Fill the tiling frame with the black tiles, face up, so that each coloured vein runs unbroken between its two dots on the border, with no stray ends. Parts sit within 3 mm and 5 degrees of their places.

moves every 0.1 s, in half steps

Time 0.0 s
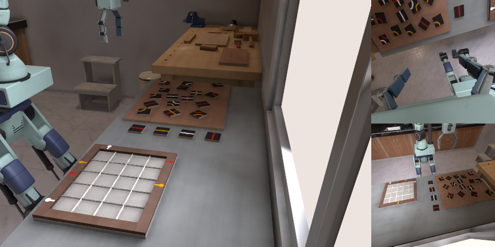C527 R426567573501600500480500402138e347472542

hold
B503502500
B511508500
B523516501
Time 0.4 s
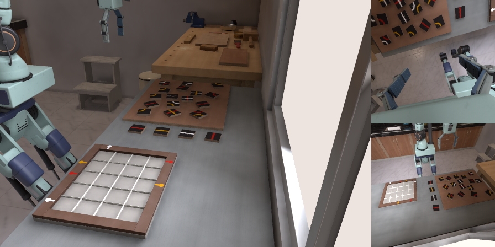C527 R429567574501600500480500402138e349471543

B533523501
B541528501
B545531501
B546532501
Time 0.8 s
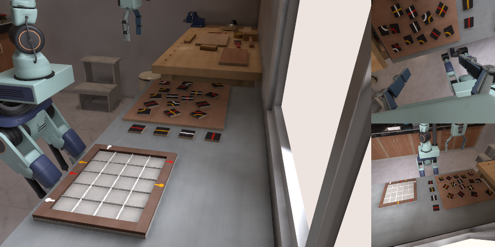C527 R449567583501600500480500402138e367471551

B543531501
B539527501
B531522501
B522515500
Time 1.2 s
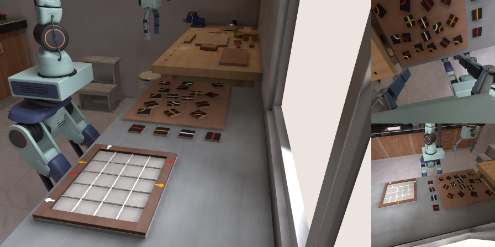C527 R467567591500600500481500402138e386472559

B510507500
hold
hold
hold
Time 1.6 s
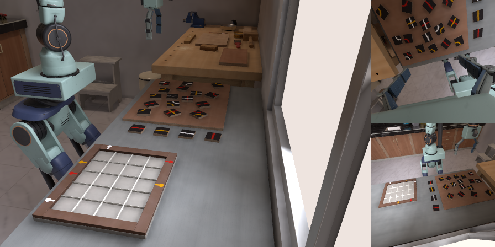C527 R468567592501600500481500402138e389472561

hold
hold
R503508514500500500460
R505516532500498500460
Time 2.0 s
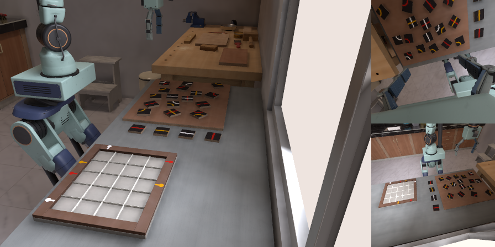C527 R468568594501600500481500402135e389472561

R509530550500498500460
R511540562500498500460
R512554572500498500460
R514566578500498500465
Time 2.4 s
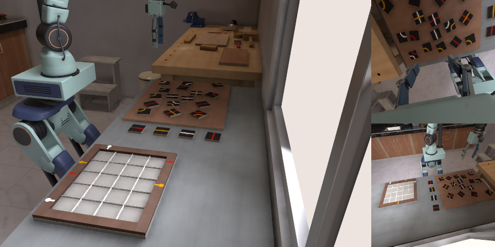C527 R470578608500600500482500402083e397474569

R515572580
R514578578502498499500
R513580574502496499500
R511584570
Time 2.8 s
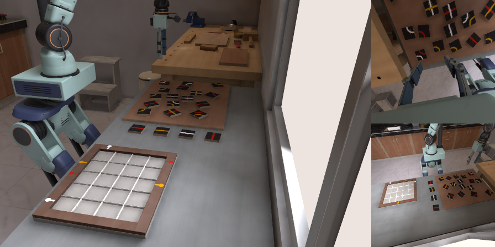C527 R474595624499600499484499401070e407482581

R512588566501498497500
R510590560501496497500
R508592548
R509590537502498499500
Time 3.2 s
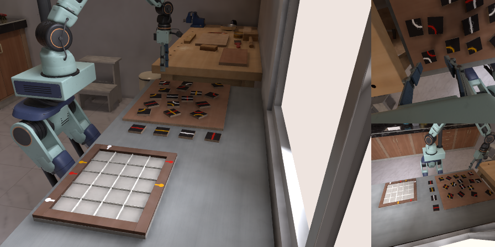C527 R476615636500600499486499401070e417492593

R507578525502498499500
R503562514
R500540506
R501524502
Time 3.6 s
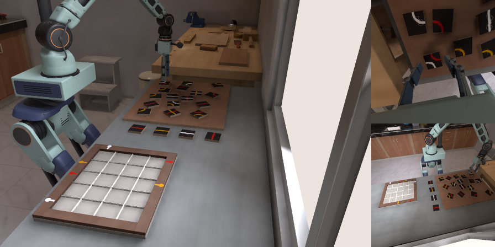C527 R476627639500600500487500401070e422500599

R500510500
hold
R500500500500498500500
hold
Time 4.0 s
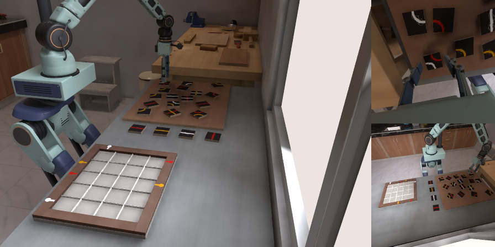C527 R476628639500600500488500401070e422501599

hold
hold
R496516501
R492532503
R492530503
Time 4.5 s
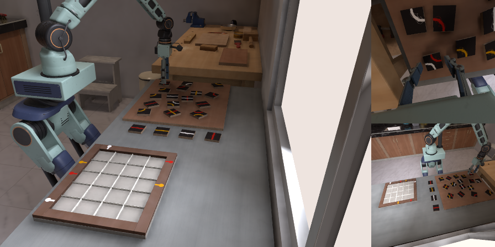C527 R475631639500600500488500401070e423502600

R496516501
R500506500
hold
hold
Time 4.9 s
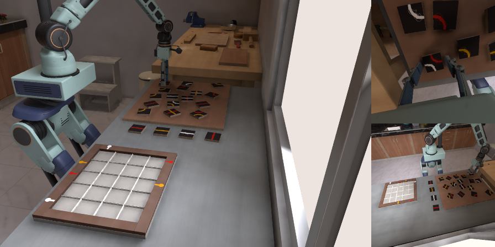C527 R475634639500600500488500401070e424503601

R500500500500500500478
hold
hold
hold
